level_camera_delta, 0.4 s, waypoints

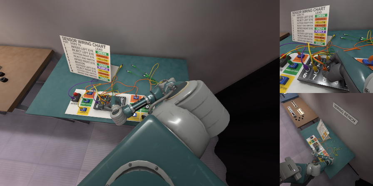R -230 647 235, -66 74 12, 21 3 98, 1, tips 13 35 124, 17 58 125, 7 45 63, -10 43 56, -22 42 51. Base. Head -44 64. Camera 721, 0 90 44, 100 0 0

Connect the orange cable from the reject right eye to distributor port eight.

R501510500500500500499t505527488i504474487m500500500r500500500l500500500 B500500500 E500500
